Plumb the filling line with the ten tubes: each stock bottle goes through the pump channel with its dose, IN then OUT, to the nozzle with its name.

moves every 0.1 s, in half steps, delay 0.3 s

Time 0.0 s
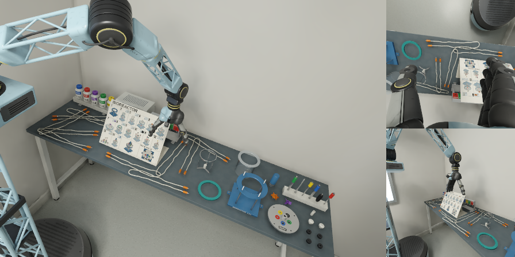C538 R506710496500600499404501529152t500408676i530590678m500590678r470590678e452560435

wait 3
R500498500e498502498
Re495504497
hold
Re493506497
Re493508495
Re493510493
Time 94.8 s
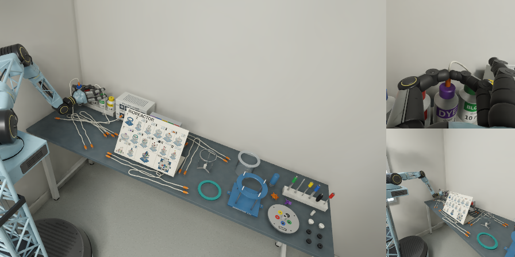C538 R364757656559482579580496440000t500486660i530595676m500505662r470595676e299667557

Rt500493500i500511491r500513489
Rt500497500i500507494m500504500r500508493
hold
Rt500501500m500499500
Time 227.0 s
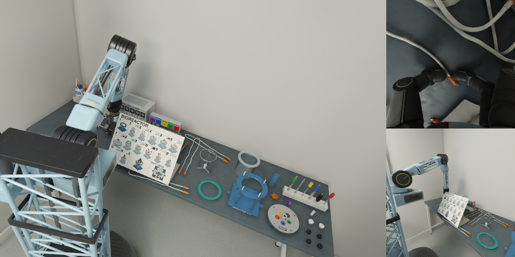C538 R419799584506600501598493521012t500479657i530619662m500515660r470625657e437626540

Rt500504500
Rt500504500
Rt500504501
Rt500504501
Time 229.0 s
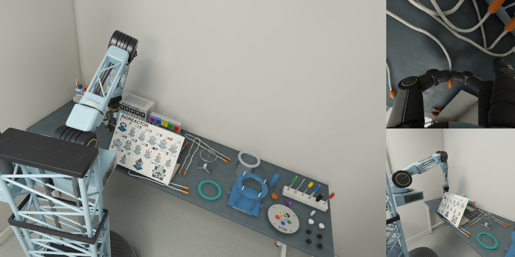C538 R419790584507600502598493520000t500488657i530602673m500509659r470604672e439620536

R500496500t500507496i500505497m500489494r500505497
R500480500t500505497i500507496m500492496r500507496
R498460502t500504498i500507495m500495497r500507495e499470482
R493440509503496493500i500507496r500507496
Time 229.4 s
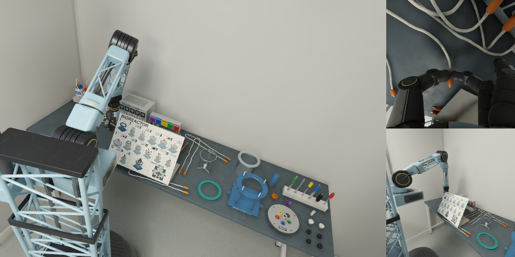C538 R419790584507600501598493520000t500488658i530604672m500509660r470604672e440619535

R483430523506490487500i500505496r500505496
R470426539511484478500i500504497r500504497e444456481
R462426553513480469500i500505496e431468487
R457428562516480463500r500503498e418476491
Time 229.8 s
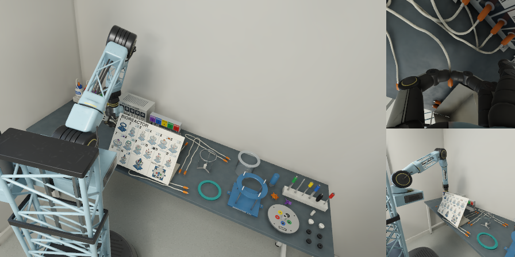C538 R419782585508600502597491521000t500487659i530611667m500509660r470612667e438613532

R454432564518482463500
R452440567523484464500i500505496r500502499e411494498
R451446571528488463500e411504502
R453444570535496468500
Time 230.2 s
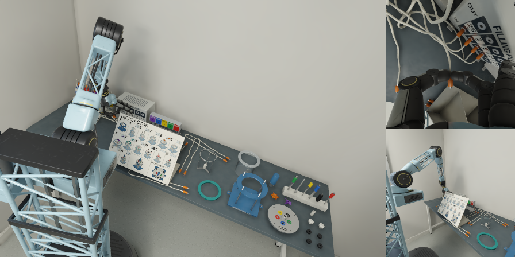C538 R412766596527595514590470532000t500487659i530616665m500509660r470615664e424605529

R451438571543500475500
R450436569550504482500r500501499
R454438568557508491500
R458452564561510498500e433520497
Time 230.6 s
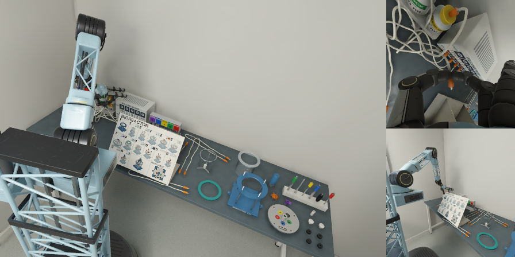C538 R401751613549579537575440528000t500487659i530621661m500509660r470618663e406605528

R463468557561510504500r500499500e464534514
R466484554562508510500r500499500e486548529
R470498553563506516500e485560535
R470512550564504522500
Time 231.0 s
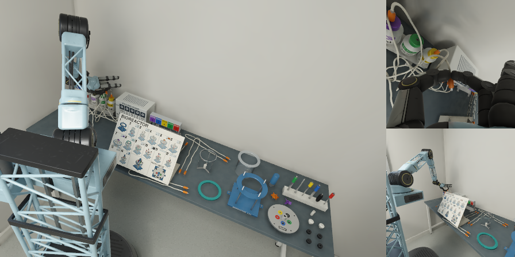C538 R392739627556557561573432497000t500487659i530621661m500509660r470618662e389606526

R469516548565502526500
R471518547565500528500
R473522547563496528500
R475532545557494527500
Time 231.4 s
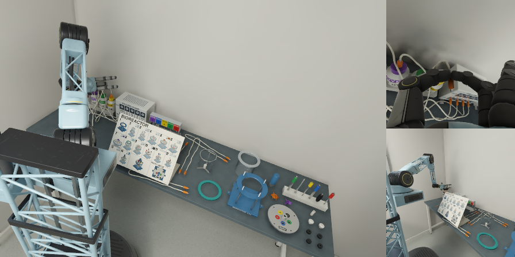C538 R385738639553532578580451466000t500487659i530621661m500509660r470617662e386617532

R484546537544494521500
R495554529529494514500
R503550518515496506500
R506538509
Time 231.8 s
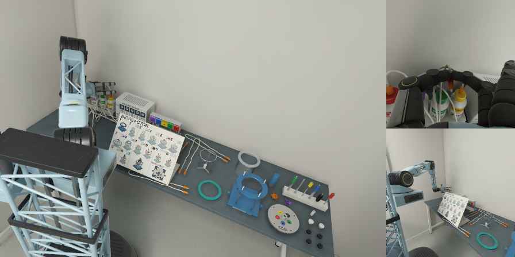C538 R379741648548509587587482454000t500487659i530621661m500509660r470617662e380636540

R503520504
hold
R502500500
hold
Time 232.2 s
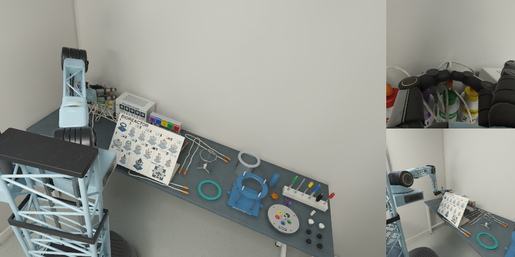C538 R379752652546500589589494454000t500487659i530621661m500509660r470617662e378651544

hold
hold
hold
R499500496506500499500
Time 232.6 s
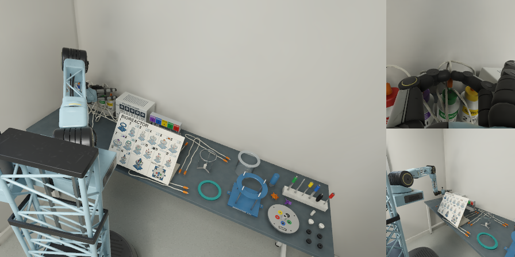C538 R379752652546500589589494454000t500487659i530621661m500509660r470617662e378652544

R496500490512500498500r500500501
R496502487513500496500
R496502487515500495500i500499500r500499501
R496502488516500497500
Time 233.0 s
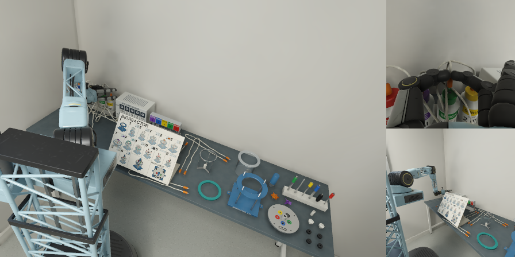C538 R379752652546497589589495454000t500487659i530621661m500509660r470617662e378652544

R496502490514500498500i500499500
R502504498i500496503r500499501
R505506505
R508510509502500500500r500498501
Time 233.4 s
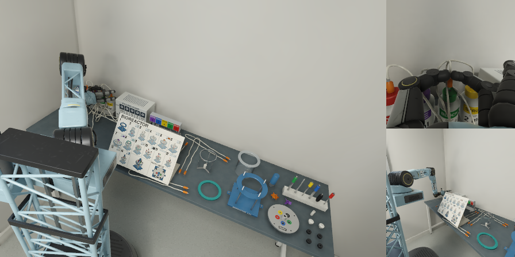C538 R378752649545487588589498454000t500487659i530619661m500509660r470617664e375658544

R506512509
R506510509i500499501
R503508506
R504508501
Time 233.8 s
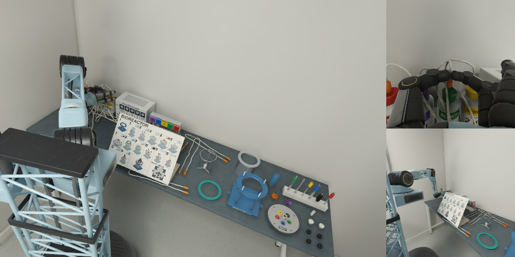C538 R379754650545484588589498454000t500487659i530615664m500509660r470615665e375661545

hold
R504504499r500500501
R504506499
R504510497
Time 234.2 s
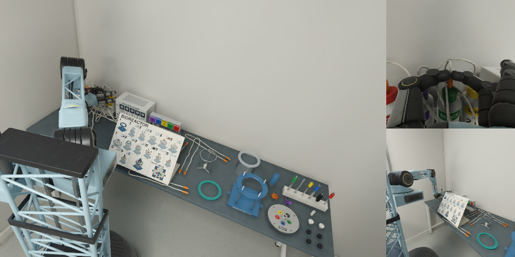C538 R379755651545484588589499454000t500487659i530615665m500509660r470614665e375664545

R502512498498500498500r500499500
Rr500502498
Rr500501499
Rr500499500
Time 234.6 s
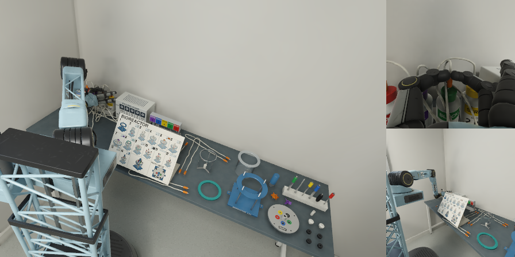C538 R380756651545484588589499454000t500487659i530615665m500509660r470615665e375664545

hold
R502510500r500499500
R502514500497500496500i500501499r500502499
R504520499497500494500i500502499r500503498
R504524497495500493500m500494497
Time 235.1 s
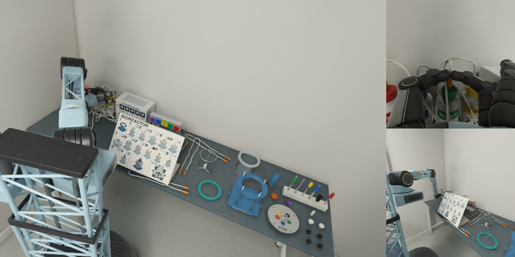C538 R380756651545484588589498454000t500487659i530615665m500509660r470613665e375664545

R503530495494500491500t500505497m500493497
R503532495i500502498m500492496
R504526497t500506496r500500501
R504528497m500491495r500499501
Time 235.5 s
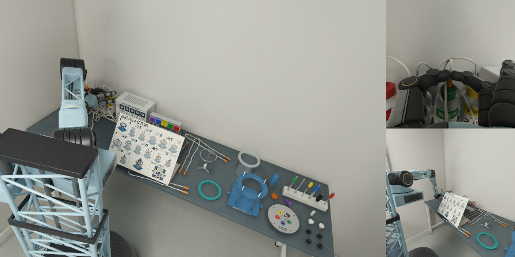C538 R380756651545484588589495454000t500487659i530617663m500509660r470616664e375665545

Rt500507495i500503498m500490494
hold
Rt500508495m500488494r500499500
R504524497i500501499m500488493
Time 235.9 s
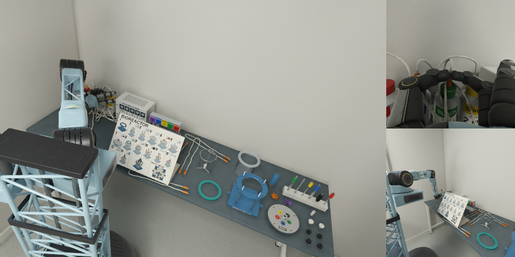C538 R379758651544483588589493454000t500487659i530615665m500509660r470615665e374667545

R502514498498500498500t500505496i500502499m500493495r500502499
R500502500500500500500t500498498i500504496m500502498r500508495
R500498500t500494499i500506495m500508500r500510493
R500496498t500493499m500509500r500506495
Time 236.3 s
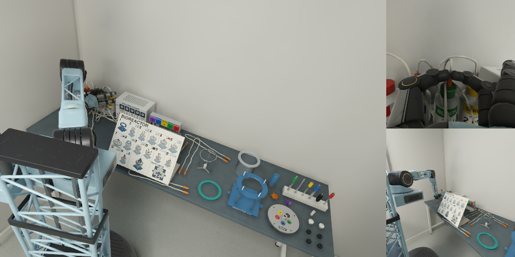C538 R380758651544483588589493454000t500487659i530618663m500509660r470613666e374667545

Rt500492500m500508501r500506495
Rt500494500m500503500r500507493
Rr500509492
Rr500510491
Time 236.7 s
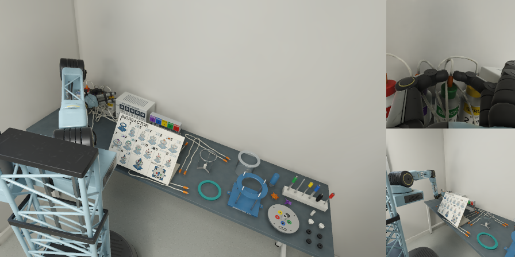C538 R379757651544483588589493455008t500483658i530621660m500515660r470617664e374666545

Rr500511490
R501500496t500499501i500501499r500511489
R495500481t500500501r500512489
R486498462r500512488
R476492441500502498500t500502500i500502498r500513488
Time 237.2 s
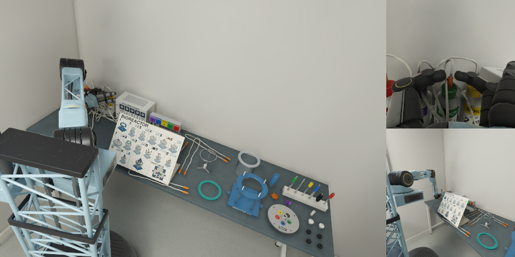C538 R379757651544483588589493455017t500478657i530624658m500518660r470618663e374666545

R472484428498502498500r500512488
R472472415489502498500t500502500
R475468409478502500500r500500499e488406476
R490488402458504501500r500499501e506386473
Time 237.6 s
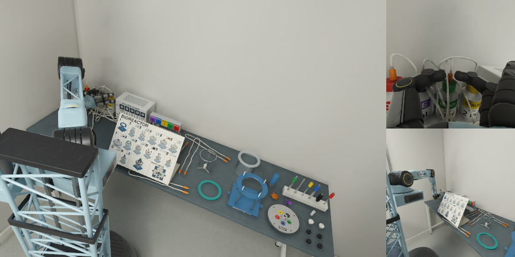C538 R376757646544483588589493455017t500478658i530623659m500518660r470620661e372663544

R502512400441502499500r500498502
R512528401433500501500
R514532400429496501500
R512532401430492503500
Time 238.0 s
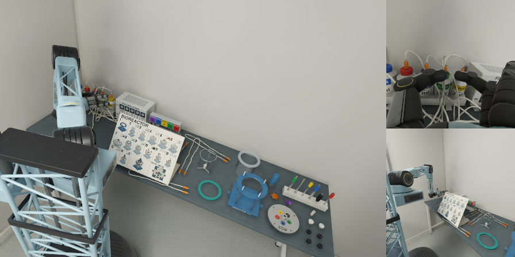C538 R371753625545499590588485456015t500480658i530623659m500518660r470625657e370645539

R513532403430490503500
R513534403430488505500
R513536403430484507500
R515534402431482511500
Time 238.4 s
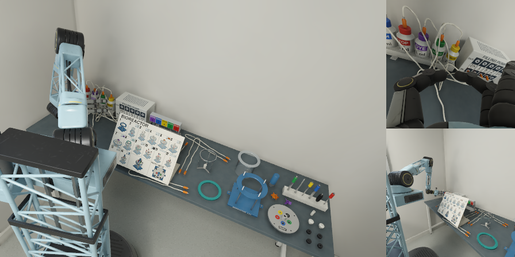C538 R374760604542541581590467471015t500480658i530623659m500518660r470624658e381623534

R515534406433480513500
R511530419441480514500
R509526432449482512500e539476488
R508524436456482513500
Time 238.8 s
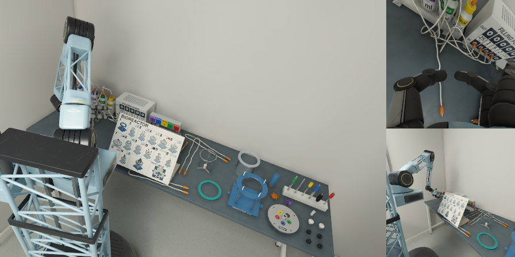C538 R377769583532576556593463499015t500480658i530623659m500518660r470624658e395609529

R506524438460484513500
R511524443460484515500
R508524452466486514500
R506524461472488513500
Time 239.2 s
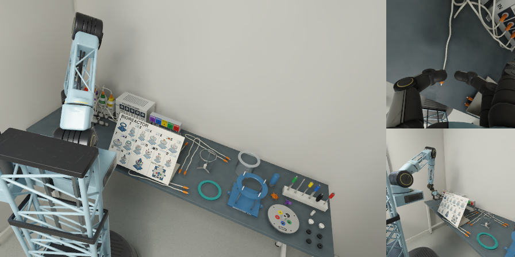C538 R378775567519594528594474523015t500480658i530623659m500518660r470624658e404604527

R502516473481492509500
R502506488
hold
hold
